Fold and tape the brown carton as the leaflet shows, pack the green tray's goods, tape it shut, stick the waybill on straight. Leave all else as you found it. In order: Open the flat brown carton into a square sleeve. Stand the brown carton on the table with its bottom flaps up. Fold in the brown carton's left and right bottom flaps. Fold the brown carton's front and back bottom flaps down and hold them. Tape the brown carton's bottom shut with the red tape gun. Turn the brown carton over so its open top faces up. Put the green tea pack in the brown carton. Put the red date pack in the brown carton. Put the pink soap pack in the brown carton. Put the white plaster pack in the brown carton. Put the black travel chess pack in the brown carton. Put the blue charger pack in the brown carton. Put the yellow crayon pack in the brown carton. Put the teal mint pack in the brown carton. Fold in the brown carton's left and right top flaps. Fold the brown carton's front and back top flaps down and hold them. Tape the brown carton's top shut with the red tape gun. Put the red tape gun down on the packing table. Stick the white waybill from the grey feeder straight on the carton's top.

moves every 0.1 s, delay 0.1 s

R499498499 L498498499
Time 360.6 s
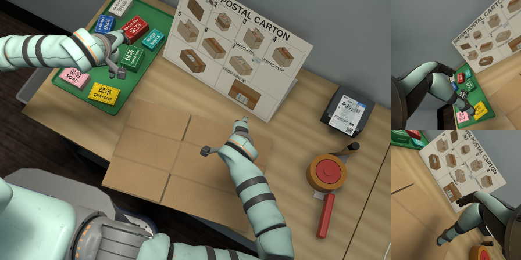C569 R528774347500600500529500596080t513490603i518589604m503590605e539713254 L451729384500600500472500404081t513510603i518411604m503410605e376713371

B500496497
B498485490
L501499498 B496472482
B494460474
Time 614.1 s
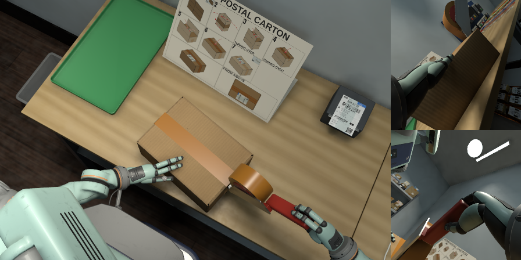C569 R558744291428529563480404521021t511516605i518549603m503550603e576709209 L474797326541590518418545464025t547413563i522379581m503371586e370771282

R498513502502500503500
R499508501500500500500t508534489m500496498
R501501500496499495500
R503494498492499491500
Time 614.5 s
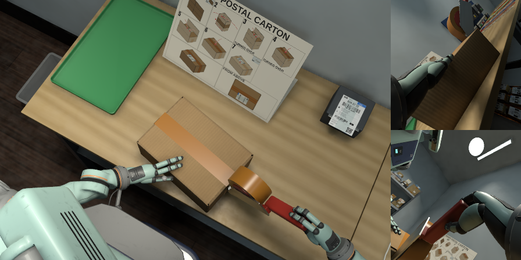C569 R558748291429535561476406525019t512518605i518550603m503551604e576709209 L474797326541590518418545464025t547413563i523379581m504371585e370771282

R505488497489500489500
R504483498489500489500
R501475502489499488500
R498468508488500488500 Li500510510
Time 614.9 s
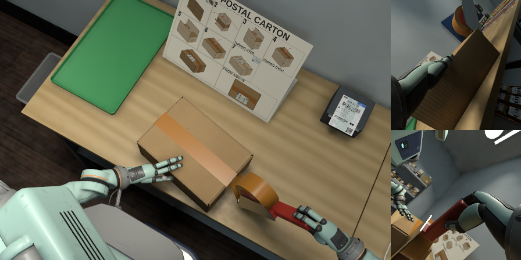C569 R560742290438559553458419541019t514518605i518550604m503550604e576695206 L474797326541590518418545464025t547413563i523379581m504371585e370771282

R495462518488500488500 Lm501515514
R493459527489500487500t504533488
R492457531489500487500 Li500510509
R492459529489500488500 Li500509509
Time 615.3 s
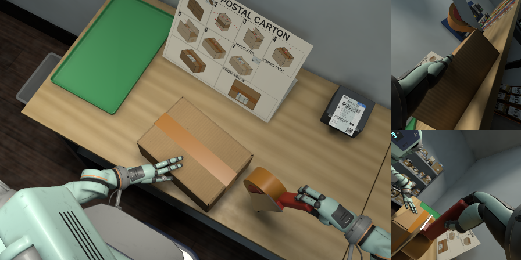C569 R558727300453579539443439555019t514519605i518551604m503551604e574685207 L474797326541590518418545464025t547413563i523379581m504371585e370771282

R495474518494501494500 Li500510509m501515514
R498489506499501499500t503531488i499488496 Li500511510
Lm501514513
Lm501515514
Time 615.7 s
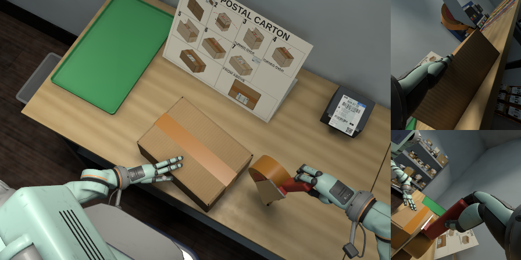C569 R557720304459584535439446558018t514520605i517551604m503551604e575684209 L474797326541589518418545464025t547413563i522379581m504371585e370771282

R503500501501499500500 L498507500
R518507505501495496500 L498502500
R534514509502492492500 L498496500m502515513
R543518511502491491500t502530488 L498492501m502515513
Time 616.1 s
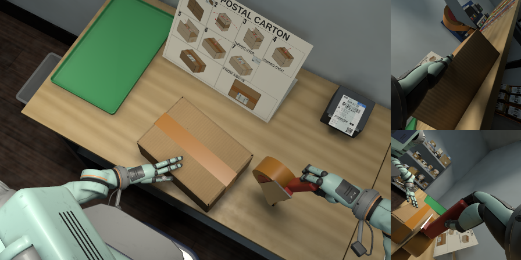C569 R565724306462586534432449553018t514520605i517551604m503551604e577688214 L474795326540590517417543464022t547413563i522382584m503374589e370772282

R543518511502490490500 L497490501i500507506m502511509
R542517510503490490500 L496490501499501502500i500505505
R541516509503490490500 L494490503500502501500i500503503m500505504
R541517509503491489500 L493491505500502501500i500494495m499501501
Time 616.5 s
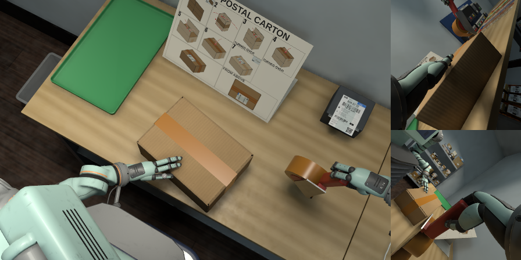C569 R585734311469590531419458540018t514521605i517552604m503552604e580697231 L473791327538591516416541465014t547413563i523389591m505383597e370771284

R539518509502491490500 L493492507500503501500i500493493m499493494
R531520507502493492500 L493493509500504500500i500493493m499489490
R520520503502495494500 L492495510500504500500i500495494m499490490
R505518489502496495500t501529488 L491496510500504500500
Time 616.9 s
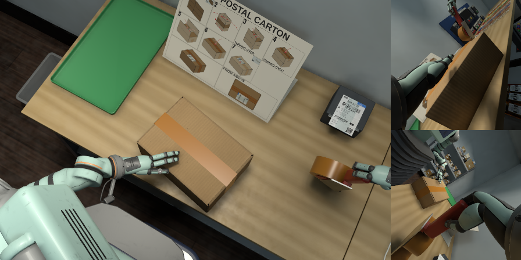C569 R600744315475592531411466529018t514521605i517552604m503552604e578702250 L470789331538592514414540469022t547413563i523382583m504374589e366769293

R491515474503497496500 L490496510500504499500
R483513461504496496500 L490495509500504499500m500499499
R480513455505495496500e501490447 L490495509500504500500
R480517456505495496500t505528489m501492496e497489452 L491496510500504500500
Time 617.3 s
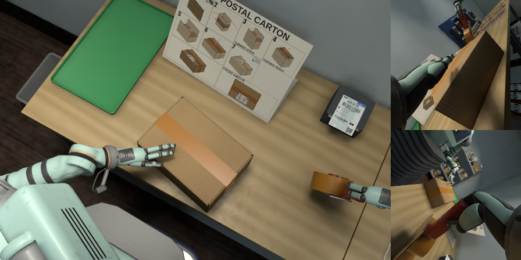C569 R595751300480591535407471522018t508522604i517551604m503554605e580701230 L466787335539591512412541475024t547413563i523380581m504371586e360764302

R480521458504495496500 L491496511500504500500
R481526460504495495500t511528490m501490496 L491497512500504500500
R482530462503496495500 L492496512500504500500
R484535465502496496500t516527490i499489496 L492496511500504500500
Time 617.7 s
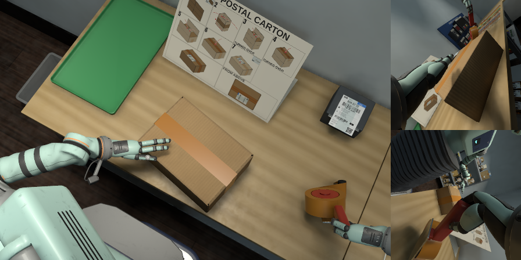C569 R588761283487590542403479514017t502523603i518551604m504554604e578696212 L463786340540591509411541480024t547413563i523380581m504371586e355758311

R486540469502496497500 L492496511500504500500
R489542477502496497500t520528490m500492497 L493496511499504500500
R493541487501497497500t520530489 L493496511499504500500
R500539505501497496500 L492496511500504500500
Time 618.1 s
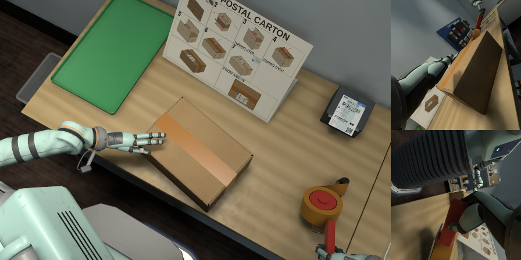C569 R584779272493588546401487508017t512522604i517553605m504551604e576699207 L459785344540591506410541486024t547413563i523380581m504371586e350749320

R506537521501498496500t510529489i500486495m500495498 L491496511500504500500e494481516
R510536529501499495500t506525490i500483494m500493497 L491496511500504500500
R512535531502499494500 L491496511500504500500
R513534532502500495500t503524491i499481493m500492497 L491496510500504500500
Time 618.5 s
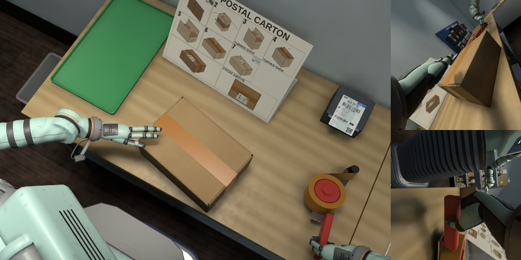C569 R588796284498587549400495505017t516525604i518556606m504553604e577715218 L456783349540591504409540491024t547413563i523380581m504371586e348740328

R512530530502500495500 L491496509500504500500
R506517518 L494497506
R501504505
R500498499
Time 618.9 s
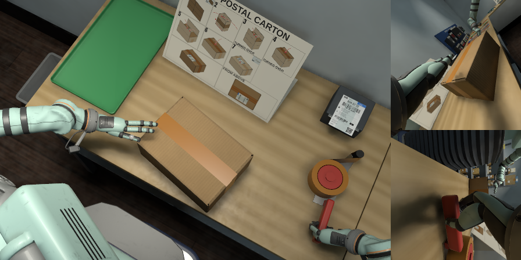C569 R591805293501586551400499505016t517525604i517555606m504552604e576724227 L453783352540591502409540494024t547413563i523380581m504371586e347733332

hold
Rt501524490i500481492
R500498500499500499500
hold
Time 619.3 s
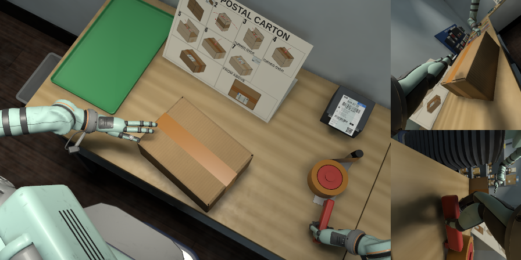C569 R592805292502586550400500505016t517525604i518555605m504552604e576723227 L453783352540591502409540494024t547413563i523380581m504371586e347734332

L499499500
hold
Rt500524491m500494498
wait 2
Rt499513496i499491497m500497499 L500499500
R499497499t501500500i500500501m500499500
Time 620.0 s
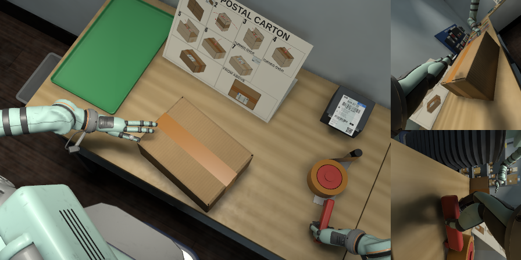C569 R592805292503586550400500505017t516524604i518555605m504552604e576723227 L453783352540591502409540494024t547413563i523380581m504371586e347734332

Rt500499500i500501500m500501500
R499497499t500499500i500501500m500502500
R499496498t500499499i500502499m500502499
R499493498t500498500i500503500m500503500
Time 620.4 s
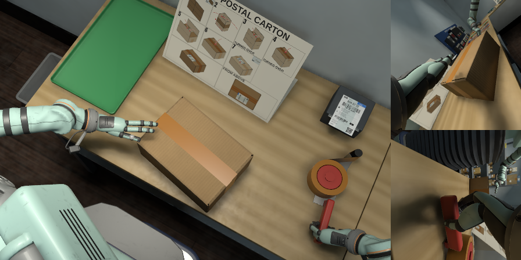C569 R592804292503587550400500505021t516521605i518557606m504554604e577723227 L454783352540591502409540494024t547413563i523380581m504371586e347734332

R498481497t498492500i500509500m500509501
R498467496500501500500t498489500i500511500m500513501
R499463498501503501500t497491500i500508500m500511501
R500466502502505503500
